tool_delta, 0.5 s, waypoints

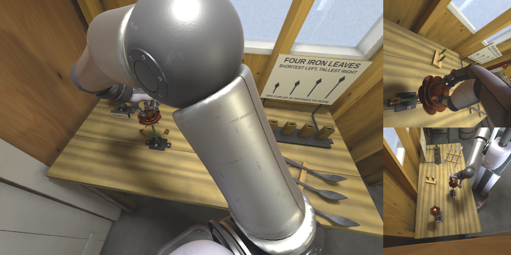R -141 380 354, 0 100 -1, 80 1 60, 16, tips 10 25 104, 20 54 105, 4 55 105, -9 36 47. Base. Head -31 53. Camera 1443, 0 80 61, 100 0 0

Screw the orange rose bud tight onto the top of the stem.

R499500501500500548485t510526489i497488496m500489495r500499501 B500500500
